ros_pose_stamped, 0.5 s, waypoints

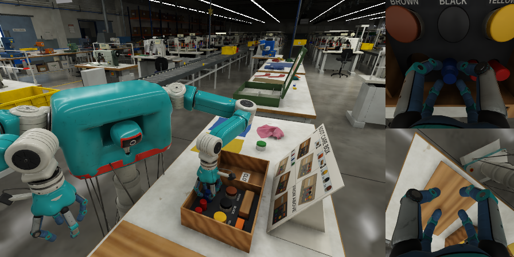R 374 -242 202, 1 0 -100, -35 94 0, 48, tips 0 -30 123, 31 0 123, 0 31 123, -31 0 123. L 376 200 63, 0 0 -100, 96 -29 0, 37, tips 0 25 123, 26 0 124, 0 -25 123, -26 0 123. Base. Camera 817 -185 616, -73 52 -43, 58 81 -1
right_pose: {position: {x: 0.3737, y: -0.2423, z: 0.2015}, orientation: {x: -0.179, y: 0.984, z: 0.001, w: 0.004}}
right_gripper: {position: 0.0482}
right_thumb: {thumb_x: 0.0000, thumb_y: -0.0303, thumb_z: 0.1234}
right_index: {index_x: 0.0311, index_y: 0.0000, index_z: 0.1233}
right_middle: {middle_x: 0.0000, middle_y: 0.0312, middle_z: 0.1231}
right_ring: {ring_x: -0.0309, ring_y: 0.0000, ring_z: 0.1234}
left_pose: {position: {x: 0.3763, y: 0.1996, z: 0.0628}, orientation: {x: -0.805, y: -0.594, z: -0.002, w: 0.000}}
left_gripper: {position: 0.0370}
left_thumb: {thumb_x: 0.0000, thumb_y: 0.0252, thumb_z: 0.1233}
left_index: {index_x: 0.0259, index_y: 0.0000, index_z: 0.1237}
left_middle: {middle_x: 0.0000, middle_y: -0.0253, middle_z: 0.1232}
left_ring: {ring_x: -0.0257, ring_y: 0.0000, ring_z: 0.1235}
base: {forward: 0.0000, left: 0.0000, turn_left: 0.000}

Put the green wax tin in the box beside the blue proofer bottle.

right_pose: {position: {x: 0.3736, y: -0.2425, z: 0.2016}, orientation: {x: -0.179, y: 0.984, z: 0.001, w: 0.004}}
right_gripper: {position: 0.0484}
right_thumb: {thumb_x: 0.0000, thumb_y: -0.0304, thumb_z: 0.1234}
right_index: {index_x: 0.0312, index_y: 0.0000, index_z: 0.1233}
right_middle: {middle_x: 0.0000, middle_y: 0.0314, middle_z: 0.1231}
right_ring: {ring_x: -0.0314, ring_y: 0.0000, ring_z: 0.1234}
left_pose: {position: {x: 0.3742, y: 0.2097, z: 0.1433}, orientation: {x: -0.804, y: -0.594, z: -0.002, w: 0.001}}
left_gripper: {position: 0.0740}
left_thumb: {thumb_x: 0.0000, thumb_y: 0.0439, thumb_z: 0.1233}
left_index: {index_x: 0.0433, index_y: 0.0000, index_z: 0.1237}
left_middle: {middle_x: 0.0000, middle_y: -0.0439, middle_z: 0.1232}
left_ring: {ring_x: -0.0441, ring_y: 0.0000, ring_z: 0.1235}
